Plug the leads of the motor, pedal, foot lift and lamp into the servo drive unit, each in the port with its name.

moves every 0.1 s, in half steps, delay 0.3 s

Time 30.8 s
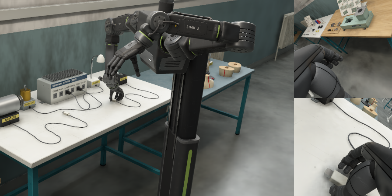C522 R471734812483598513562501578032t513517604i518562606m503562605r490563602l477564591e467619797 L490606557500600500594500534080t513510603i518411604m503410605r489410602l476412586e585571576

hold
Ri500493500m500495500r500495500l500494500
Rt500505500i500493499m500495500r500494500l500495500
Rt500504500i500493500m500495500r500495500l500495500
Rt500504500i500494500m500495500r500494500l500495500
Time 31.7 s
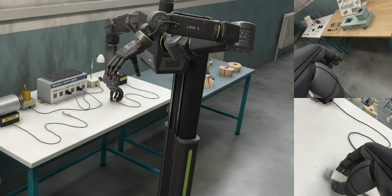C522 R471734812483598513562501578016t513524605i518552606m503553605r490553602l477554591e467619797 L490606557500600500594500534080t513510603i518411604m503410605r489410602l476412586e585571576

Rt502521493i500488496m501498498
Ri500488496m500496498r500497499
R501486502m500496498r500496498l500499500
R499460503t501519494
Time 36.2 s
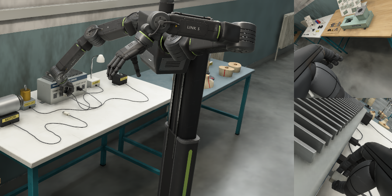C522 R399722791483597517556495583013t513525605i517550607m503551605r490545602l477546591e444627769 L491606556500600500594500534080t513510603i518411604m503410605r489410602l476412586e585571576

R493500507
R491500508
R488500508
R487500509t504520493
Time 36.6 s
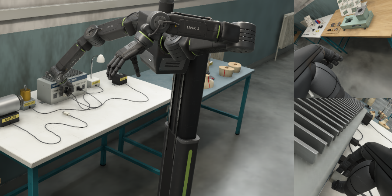C522 R399722791483597517556495583013t513525605i517550607m503551605r490545602l476545591e444627769 L490606556500600500594500534080t513510603i518411604m503410605r489410602l476412586e585571576

R485500510
R483500511
R482500512
R486502512t502520493
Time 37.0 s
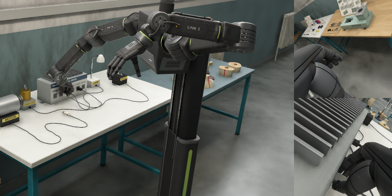C522 R398722792484597517556495583013t512525605i517550607m503551605r489545603l476545591e444628768 L491606556500600500594500534080t513510603i518411604m503410605r489410602l476412586e585571576

hold
R490500510
hold
hold
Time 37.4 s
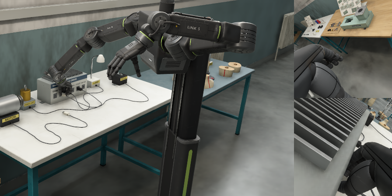C522 R397722793484597517556495583013t511526605i517551607m503551605r489545603l476545591e444630766 L491606556500600500594500534080t513510603i518411604m503410605r489410602l476412586e585571576

R496500505
R503500501
R506500498
R508500497
hold
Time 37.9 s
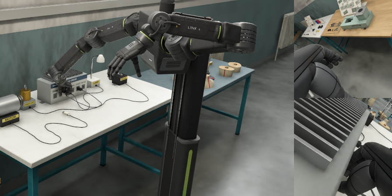C522 R397722793484597517556495583013t511526605i517551607m503551605r489545603l476545591e444630766 L491606556500600500594500534080t513510603i518411604m503410605r489410602l476412586e585571576

hold
hold
hold
hold
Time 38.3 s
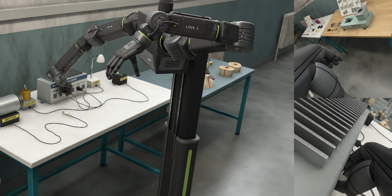C522 R397723792483597517556495583013t513525605i517551607m503551605r490545603l476545591e444628768 L490606557500600500594500534080t513510603i518411604m503410605r489410602l476412586e585571577

R503498501t500515495i500489496m500496499r500498499
R504492499t500505499i500496499m500499500r500499500
R507474493t500499500i500501500m500501500r500501500l500501500
R513458479t500499500i499502500m500502500r500502500l500502500
R526458449t500499500i499502500m500502500r500503500l500503500
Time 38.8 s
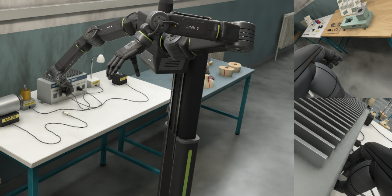C522 R398723792483597517556495583013t513525605i518551607m503551605r489545603l476545591e444628768 L490606557500600500594500534080t513510603i518411604m503410605r489410602l476412586e585571577

R537472419498502501500t500496500i500506500m500504500r500507500l500506500e491466508
R542492399496502501500t500492500i500510499m500509500r500511500l500515500e485478489
R545506392i500509499m500509500r500514500l500514500e482490474
R545520392494502499500i500506499m500506500e476500458
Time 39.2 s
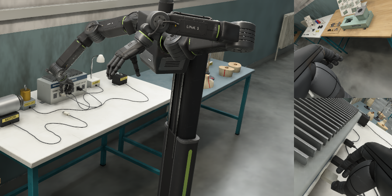C522 R400717787483597517556495583017t513524605i517553607m503553605r489547603l476547591e444622773 L490606557500600500594500534080t513510603i518411604m503410605r489410602l476412586e586571577

R545528392494504499500l501506500e479510451
R544532395494504499500e481520447
R543532400494502499500e486526447
R536528418i500499500e487520449
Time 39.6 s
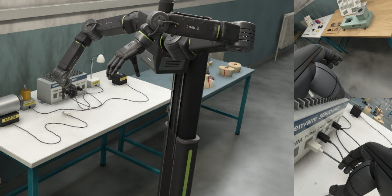C522 R407718767483597515557498582033t513517605i517562606m503562605r489561603l476561591e441620769 L490606556500600500594500534080t513510603i518411604m503410605r489410602l476412586e585571577

R529522436t500501500e487512453
R517514464497502499500e490506468
R509506484
hold
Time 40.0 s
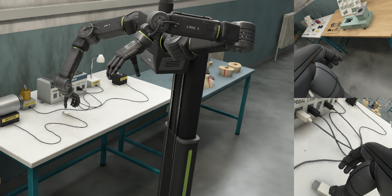C522 R414724750483598513558499582033t513516605i517562605m503562605r489562603l477564592e438623760 L490606556500600500594500534080t513510603i518411604m503410605r489410602l476412586e586571577

hold
hold
hold
hold
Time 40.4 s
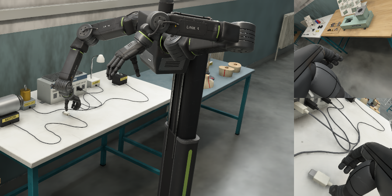C522 R416725747483598512559500581032t513517605i517562605m503562605r489562603l477564592e437624756 L490606556500600500594500534080t513510603i518411604m503410605r489410602l476412586e586571577

hold
R499498503
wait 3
R490510507
R480522514
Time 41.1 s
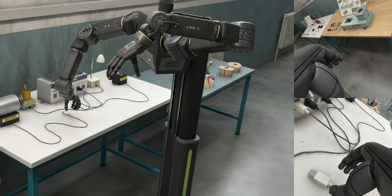C522 R415725747483598512559500581032t513517605i517562605m503562605r489562603l477564592e437624756 L490606556500600500594500534080t513510603i518411604m503410605r489410602l476412586e586571577

R475532517
R478534517501498502500
R486532512
R495526506
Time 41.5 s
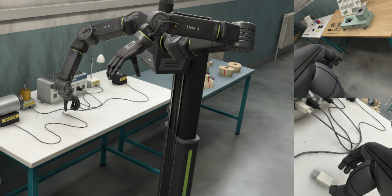C522 R414727748484598512559500581032t513517605i517562605m503562605r489562603l477564592e437625755 L490606556500600500594500534080t513510603i518411604m503410605r489410602l476412586e586571577

hold
R501506502
hold
hold
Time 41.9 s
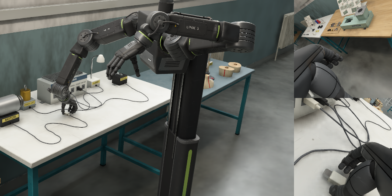C522 R410733750483598513558500581032t513517605i517562605m503562605r489562603l477564592e438630752 L490606556500600500594500534080t513510603i518411604m503410605r489410602l476412586e586571577

hold
Rt499506500i500494500m500495500r500494499l500495500
hold
Rt500506500i500494500m500495500r500494500
Rt500506500i500494500m500495500r500495500l500495500
Rt500505500i500494500m500495500r500495500l500495500
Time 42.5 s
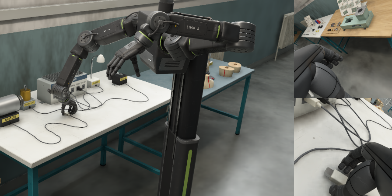C522 R410733750483598512558500581030t513518605i517561606m503561605r489561602l477563592e438631751 L490606556500600500594500534080t513510603i518411604m503410605r489410602l476412586e586571577

Rt500506500i500494500m500495500r500495500l500495500
Rt500501500i500499500m500495500r500495500l500495500
Rt500506498i500496498m500499499r500494500l500493500
Rt501513496i500493498m501498499
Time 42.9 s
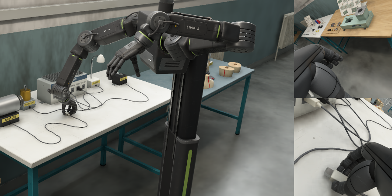C522 R410733750483598512558500581016t513525605i517553606m503554605r489554602l477557592e438631751 L490606556500600500594500534080t513510603i518411604m503410605r489410602l476412586e586571577

Rt502520493i500490497m501497498
R501486502t502520493i500489497m501495498r500497499
R499460503i499488496l500499500
R504434517
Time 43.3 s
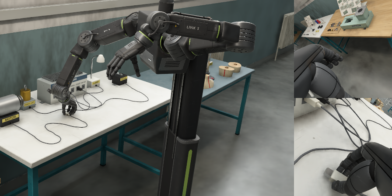C522 R410733750483598512558500581014t513526605i517552606m503553605r489547602l477549592e438631751 L490606556500600500594500534080t513510603i518411604m503410605r489410602l476412586e585571577

R513416537r501497499
R528424563501500497500i500487495
R544448586
R557472601501498497500
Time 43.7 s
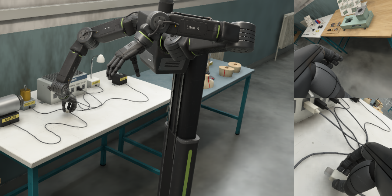C522 R410727750483598512558500582013t513527605i517553606m504553605r489547602l477548592e437626755 L490606556500600500594500534080t513510603i518411604m503410605r489410602l476412586e586571577

R563488610
R563492610502498499500
R563496610503500498500
R563496607
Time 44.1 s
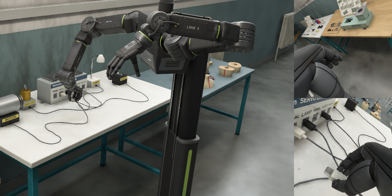C522 R417717764483598512557499582013t513527605i518552606m504553605r490546602l477548592e441616771 L490606556500600500594500534080t513510603i518411604m503410605r489410602l476412586e586571577

R564496609503500498500e564488570
R561496611e571488568
R553498614502498499500e571490561
R536504616502498499500e556492544
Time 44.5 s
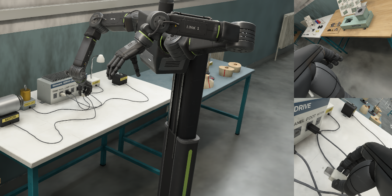C522 R430716786484598513557498582013t514527605i518552606m504552605r490546602l477548592e453611788 L490606556500600500594500534080t513510603i518411604m503410605r489410602l476412586e585571577

R516512615e541500528
R498516603502500499500
R488516581
R486512553
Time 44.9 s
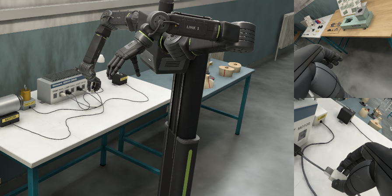C522 R439717806485598514556497583013t514527605i518552606m504552605r490546602l477548592e464610797 L490606557500600500594500534080t513510603i518411604m503410605r489410602l476412586e585571576

hold
Rt500519493i499488496
hold
hold
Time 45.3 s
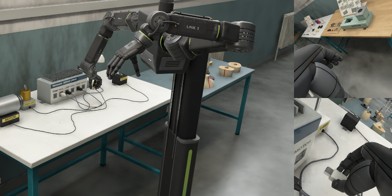C522 R437719819486598514556496583013t514527605i518552606m504552605r490546602l477548592e465612797 L490606557500600500594500534080t513510603i518411604m503410605r489410602l476412586e585571576

hold
hold
hold
R502500499
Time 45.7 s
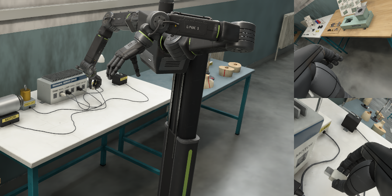C522 R437719820485598515556496583013t513527605i517552606m504552605r490546602l477548592e464612797 L490606557500600500594500534080t513510603i518411604m503410605r489410602l476412586e585571576

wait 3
R490504510498498501500
R478512517
R466516525498498501500
R462516526498498501500
R464510525
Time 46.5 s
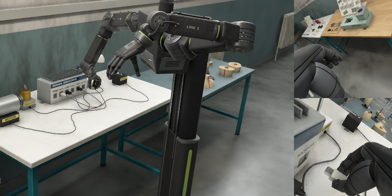C522 R436720821485598514555496583013t513527605i517552606m504552605r490546602l477548592e464612796 L490606557500600500594500534080t513510603i518411604m503410605r489410602l476412586e585571576

R470504523
R476500519t499518493
R483498514500500500500
R490498507
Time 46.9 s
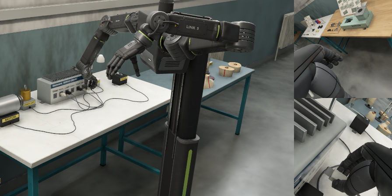C522 R429723826485598513555497584013t513527605i517552606m504552605r490546602l477548592e461616793 L490606557500600500594500534080t513510603i518411604m503410605r489410602l476412586e585571576

R495498503
hold
hold
hold
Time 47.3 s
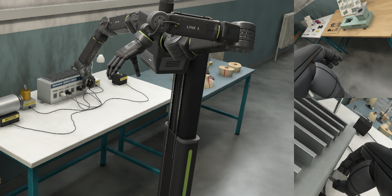C522 R426723828485598513555497584013t512527604i517552606m504552605r490546602l477548592e460618791 L490606556500600500594500534080t513510603i518411604m503410605r489410602l476412586e585571576

R495500503
R492500506
R488500508
R488500508
R488500508t502518494m500495498r500497498
